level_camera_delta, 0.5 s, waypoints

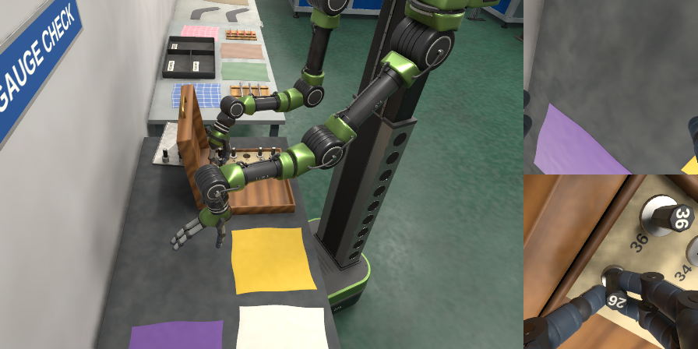R -100 949 1140, 3 100 2, 69 -3 73, 5, tips 0 -10 144, 12 13 146, -12 11 146. L -123 880 671, -43 88 -21, 79 48 39, 126, tips 0 75 145, 12 -74 147, -12 -74 147. Base. Camera 1015, 5 66 75, 100 -7 0

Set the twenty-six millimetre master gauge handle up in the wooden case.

R500503500500500500495t500507497i500492497m500492497 L500500500 B500500500
